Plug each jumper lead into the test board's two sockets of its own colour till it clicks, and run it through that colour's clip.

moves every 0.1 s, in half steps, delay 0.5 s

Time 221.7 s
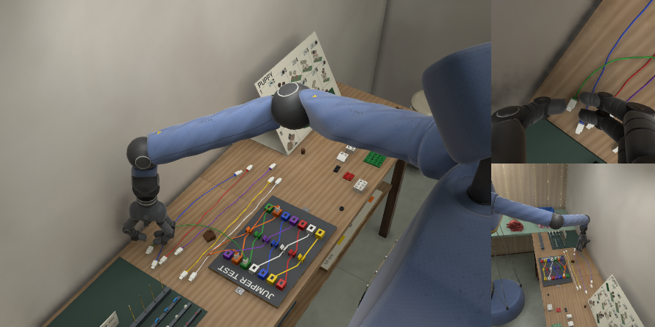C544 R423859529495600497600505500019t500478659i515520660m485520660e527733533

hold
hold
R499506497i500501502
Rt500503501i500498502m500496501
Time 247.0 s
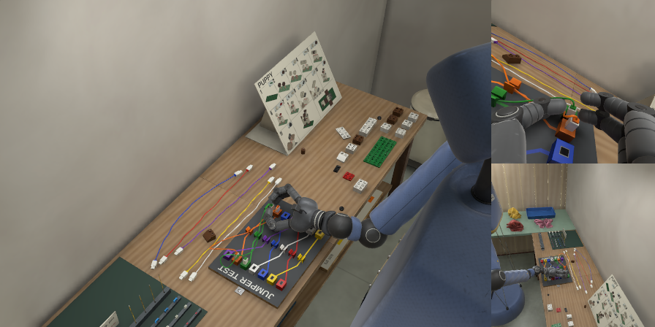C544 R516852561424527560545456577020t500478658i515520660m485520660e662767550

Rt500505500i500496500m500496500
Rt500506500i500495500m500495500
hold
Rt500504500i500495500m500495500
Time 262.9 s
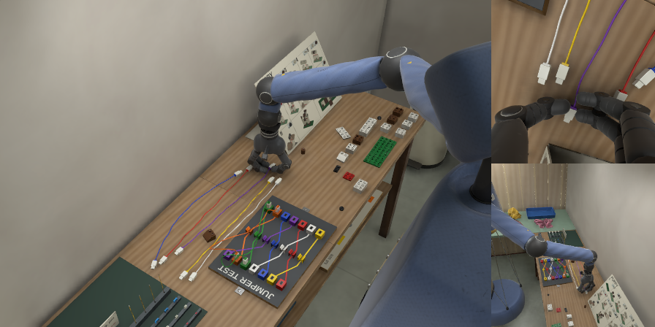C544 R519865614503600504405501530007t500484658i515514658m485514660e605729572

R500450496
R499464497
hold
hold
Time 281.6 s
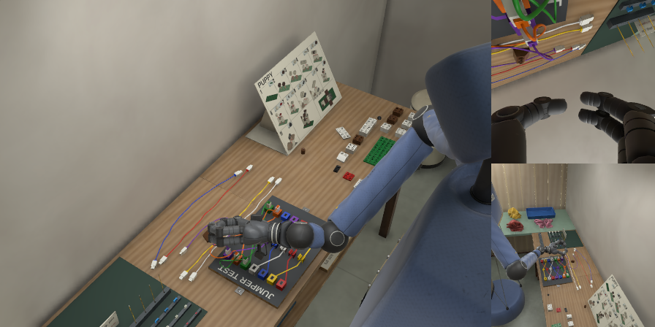C544 R472828519406521529466471411019t500479658i515520660m485520660e629765559

R478508506540476445500e459404539
R482510505526478452500e459410532
R484510506515480456500
R484510506512482459500
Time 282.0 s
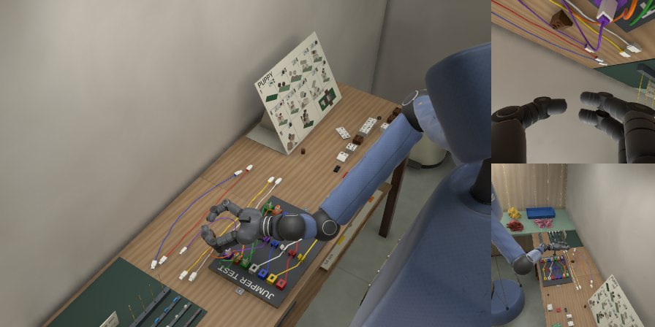C544 R467828521409532527486537408019t500479658i515520660m485520660e621753565

R483510503510482458500
R481512503509478456500
R478512506508474451500e403430501
R478514506507470449500
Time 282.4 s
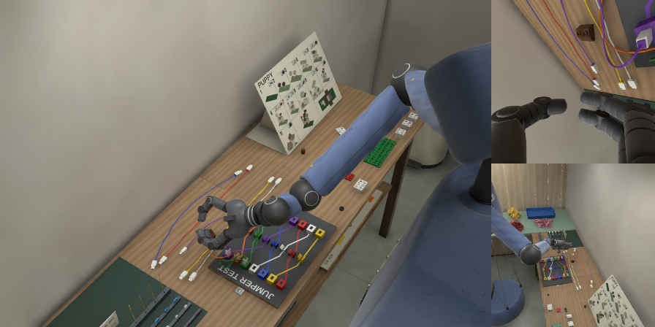C544 R463832522420556522517557420019t500479658i515520660m485520660e612736571

R473516506506468448500
R470522509503460440500e366456467
R465526511501450433500e357502448
R466536507496448435500e358526435
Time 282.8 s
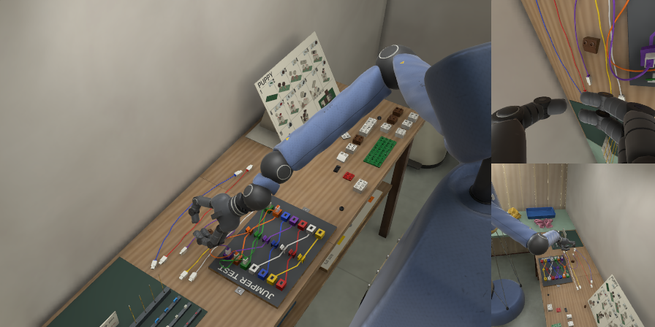C544 R459835524437576516547554430019t500479658i515520660m485520660e596723572

R472552503490454443500e359530424
R480558500493470462500e397550432
R492560494497488483500e451560457
R503546493
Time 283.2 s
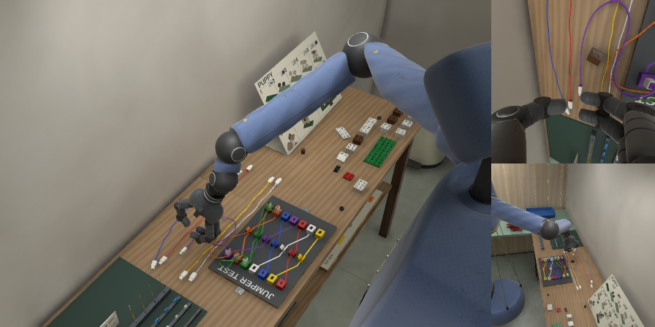C544 R454841527469595505583530453019t500479658i515520660m485520660e570716566

R502518496
R500502496
hold
hold
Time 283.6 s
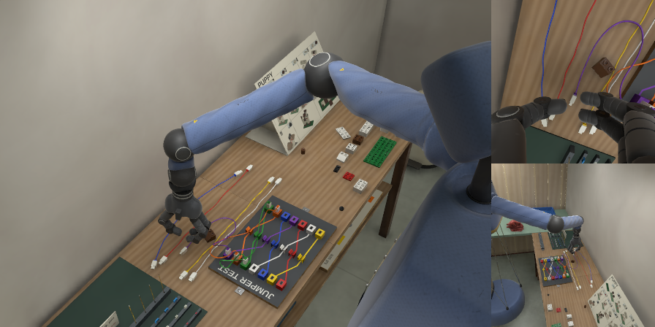C544 R450854528497600496597502474019t500479658i515520660m485520660e551724554

hold
R500518496
R500534496
R502534496500498500500
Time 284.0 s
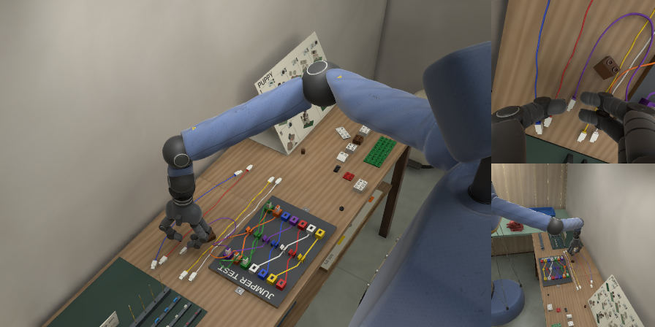C544 R450856527497600496597502474019t500479658i515520660m485520660e550726553

R501524498
R502520496500500500500
R502516496
R501508498
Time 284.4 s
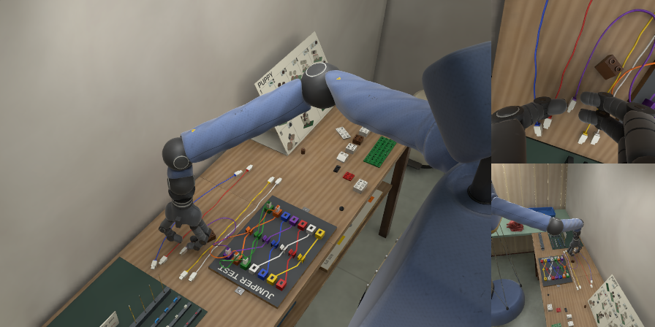C544 R450860527497600496597502474019t500479658i515520660m485520660e549729552

hold
hold
R498506499i500501502
Rt500504501i500498502m500496501
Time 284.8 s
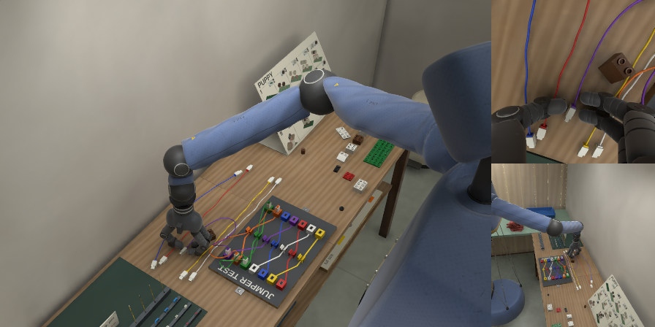C544 R451865527497600496597502475019t500479658i515520659m485520660e549731551

Ri500497502
R501506498t500504501m500496501
Rt500503500i500496501m500495500
Rt500503500
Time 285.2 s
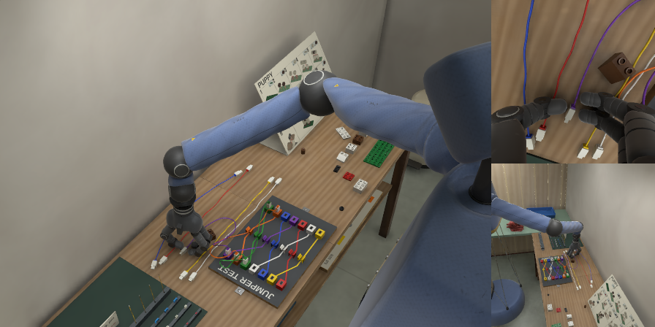C544 R450865527497600496597501474019t500479658i515520658m485520660e548732551

Rt500503500i500497501
Ri500497502
Rt500498501i500497502
Rt500500499i500500501m500498500
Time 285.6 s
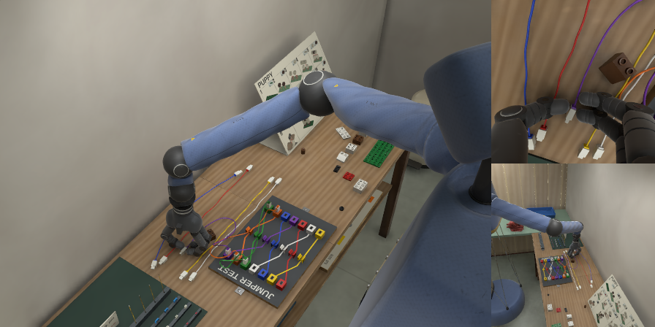C544 R450865527497600496597502474011t500483658i515517659m485515660e548732551

Rt500503498i500499500m500496499
Rt500506497i500498499m500495498
R501494498
R501480498
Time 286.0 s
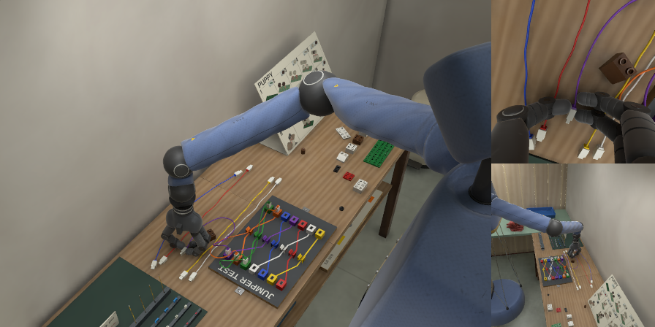C544 R450865527497600496597502475006t500485658i515514659m485513660e548732551

R499460497t500505498i500498500m500495498
R499450497i500498500m500494498
R502464496
Rt500506497
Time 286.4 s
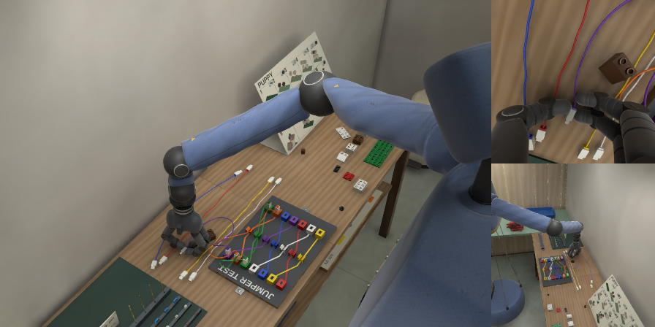C544 R450865527497600496597502475004t500486657i515513658m485512659e548732551

Rt500505498
hold
Rt500504498i500499500m500495498
Rt500503498i500500501
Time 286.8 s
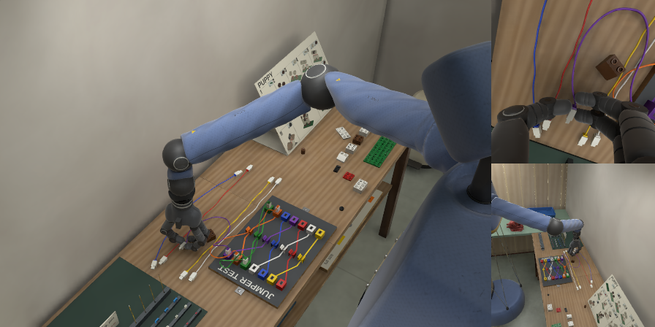C544 R450858527497600496597502475003t500487658i515511658m485512660e550727553

R501508498t500502499i500501501m500496499
R501526498
R499536497t500501500m500497499
R499530497
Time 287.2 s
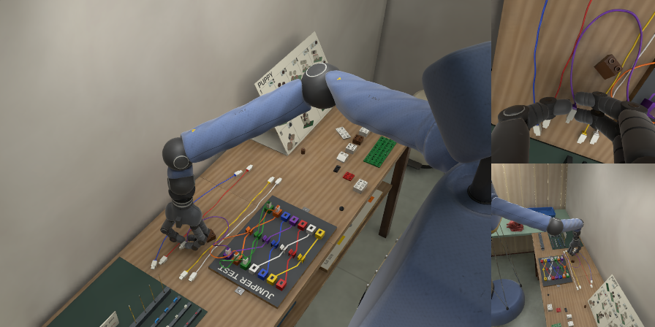C544 R450858527497600496597502475002t500487658i515511658m485512660e550727553

R501516498t500500499i500501501m500498499
R501504498t500497499i500504500m500502499
Rt500493500i500507501m500507499
Rt500493501i500507501m500508500
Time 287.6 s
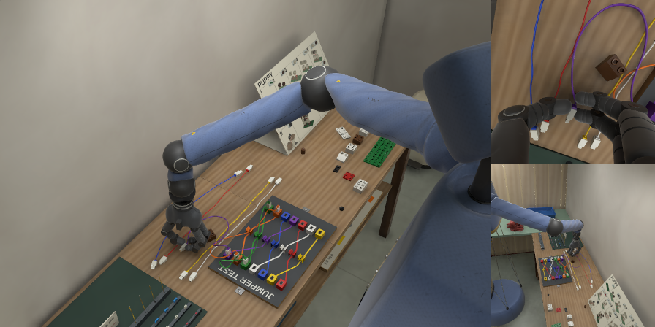C544 R450863527497600495597502475003t500487659i515512659m485512661e549730551

Rt500495500i500507501
Rt500497500i500506501
Rt500498500
Ri500504502m500501500
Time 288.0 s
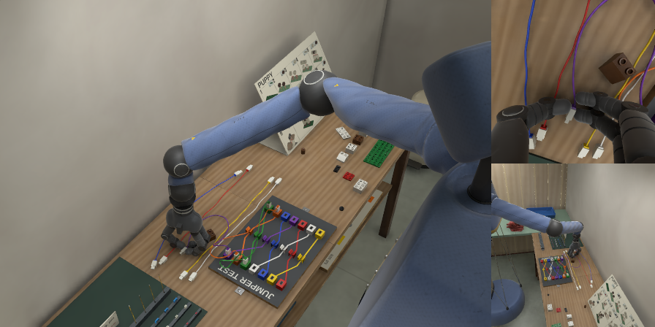C544 R450865527497600496597502475008t500483658i515514659m485514660e549732551

R502498496
R505496493
R508494492t500501500i500503502
R510494493
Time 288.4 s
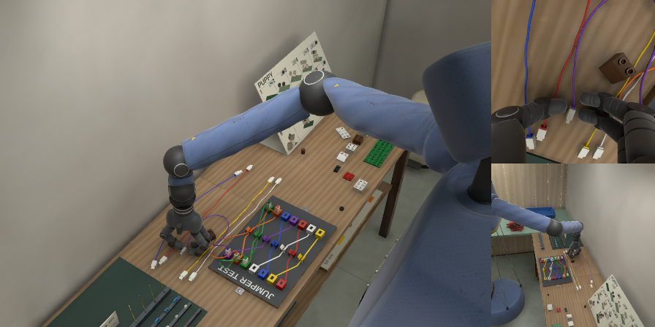C544 R450865527497600496597502475019t500478658i515520659m485519660e549732551

R508492492
R509492491i500500501
R509494491i500498499
R509496491i500497499
R506496492
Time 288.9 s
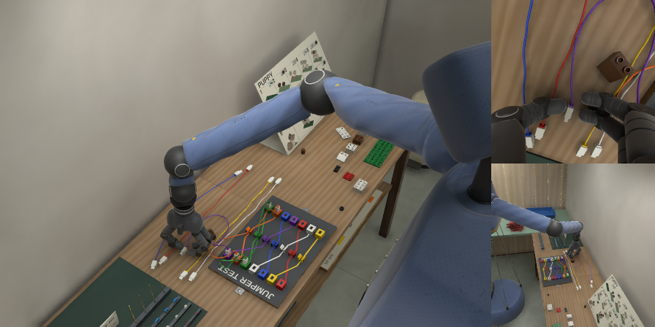C544 R451865526497600496597502475020t500478658i515522660m485520660e550732552

R504494495
R501488498
R496480500
R495480502
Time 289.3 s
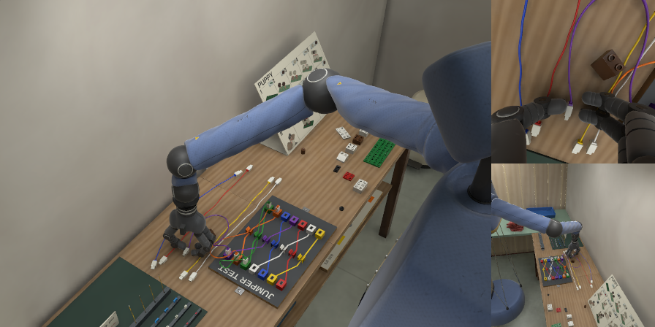C544 R453864525497600496597502475020t500479658i515522661m485520660e551731553

R497488501
hold
hold
hold
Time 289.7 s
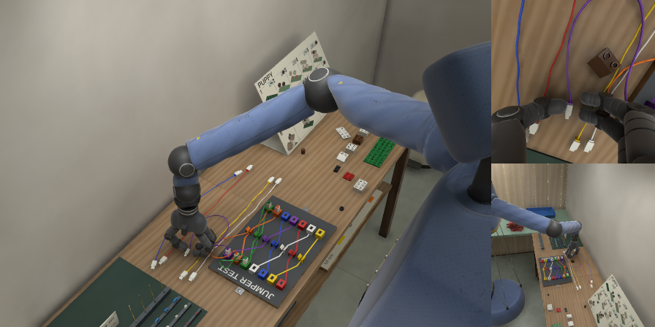C544 R454862524497600496597502475019t500479658i515520660m485520660e552730553

R509498491501506498500
R516496483501512498500
R520496480502514496500
R519498482502514496500
R510502487
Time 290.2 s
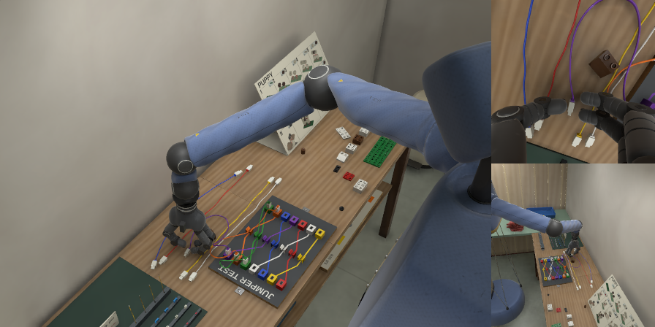C544 R453860525497600496597502475019t500479658i515520660m485520660e552730553

R505506493500504500500
R502508496
R501506498
Rt500499501
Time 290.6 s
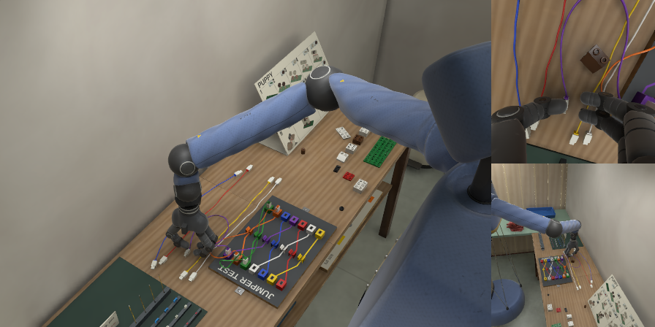C544 R456860522498600496594500467019t500479658i515520660m485520660e553731554

hold
R502502496
Rt500498502
hold
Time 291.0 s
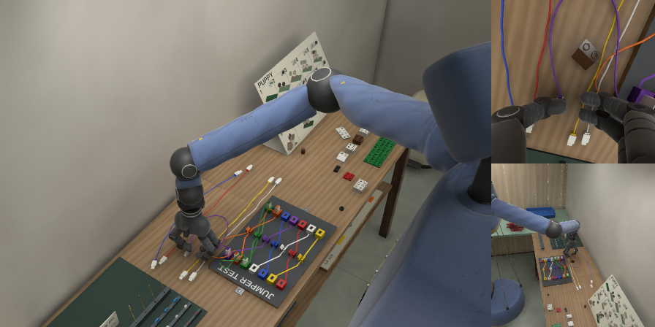C544 R457862521498600497593500464018t500479658i515520660m485520660e553732554

R504502495
R507500494
R509500495t500498503
R509500495
R510502493
R510502493e498500499
R507502494
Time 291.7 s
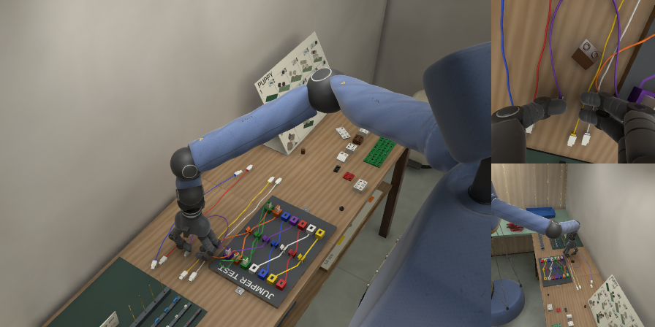C544 R458862521498600497593501464019t500479658i515520660m485520660e554732554

R506502496t500499501
R506498496
R504492495
R501484498
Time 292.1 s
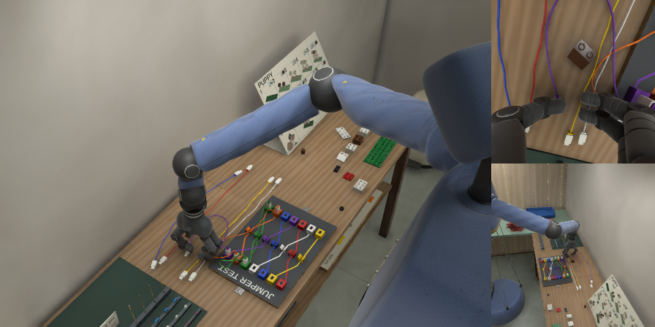C544 R460862521498600497593501464019t500478659i515520660m485520660e555731555

R498476499t500501499
R496474498
R496476498
R498484499
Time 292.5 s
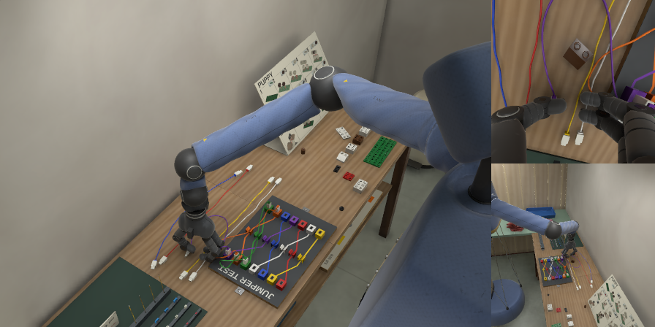C544 R461862520498600497593500464020t500478660i515520660m485520660e556731555

hold
hold
R491508500
R481516503
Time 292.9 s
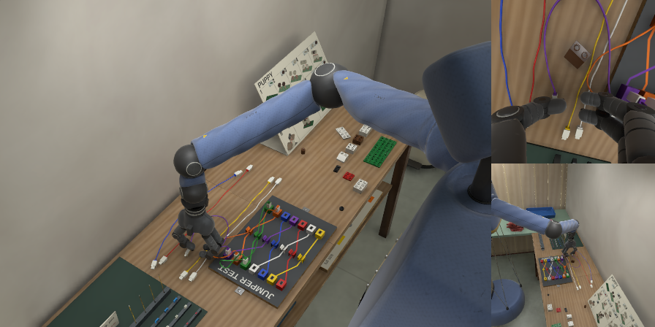C544 R460857520498600497593500464020t500478659i515520660m485520660e556729556

R483518503
R489516500
R496516498
R501512498
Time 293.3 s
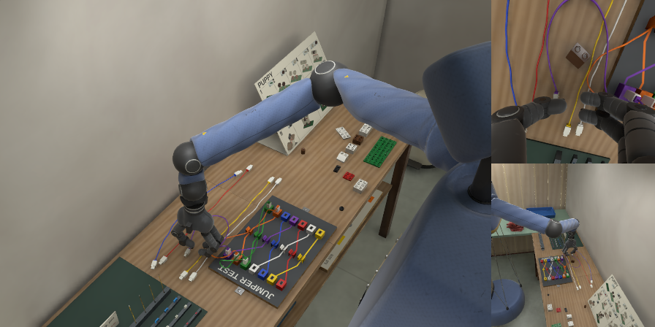C544 R460856521499600497593500464019t500478659i515520660m485520660e555729556

R500506500
R503504499
R505502498
R508502497t500499501
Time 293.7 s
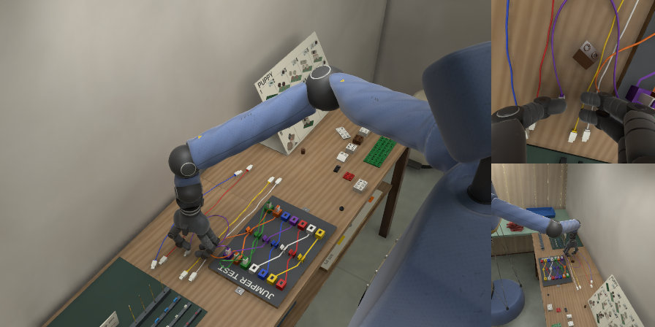C544 R457861521499600496593500464019t500478659i515520660m485520660e553731553

R508502497
R509500495
R509500495
R508500492t500499502
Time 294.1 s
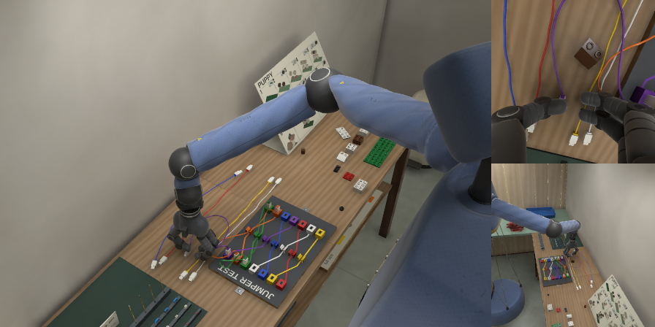C544 R457862521498600497593500464018t500479658i515520660m485520660e553731554

R510500493t500498502
R510502493
R509502495
R509504495
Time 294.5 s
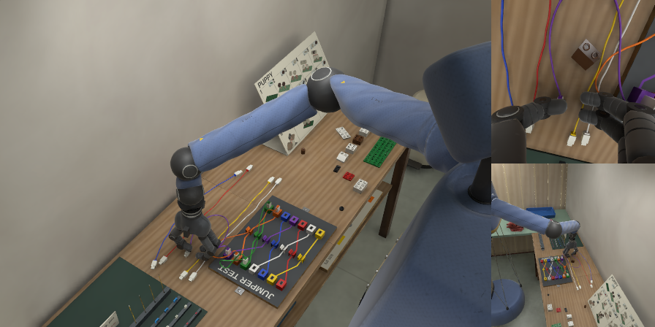C544 R458862521498600497593500464019t500479658i515520660m485520660e554731554

R509504495
R510504493
R507504494
hold
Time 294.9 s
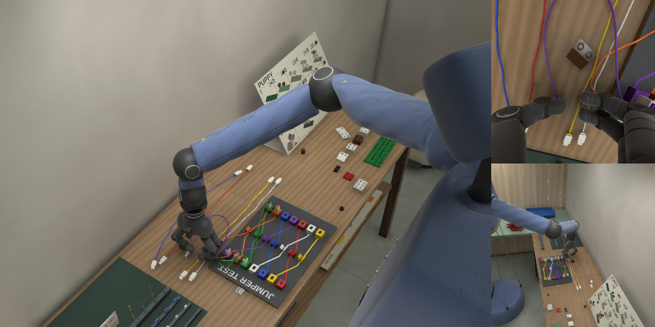C544 R460862520498600497593500464019t500479658i515520660m485520660e555732555

Rt500499502
hold
hold
hold
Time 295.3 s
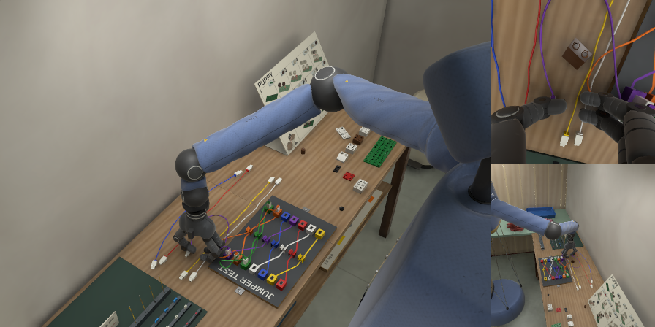C544 R461862520498600497593501464019t500478658i515520660m485520660e556732555

hold
Rt500498501
hold
hold
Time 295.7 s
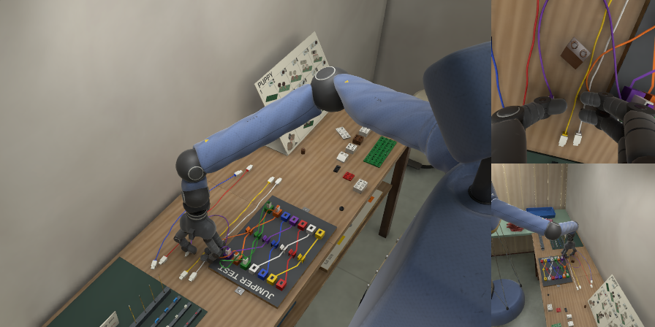C544 R461862520498600497593501464019t500479659i515520660m485520660e556732555

hold
hold
hold
hold
hold
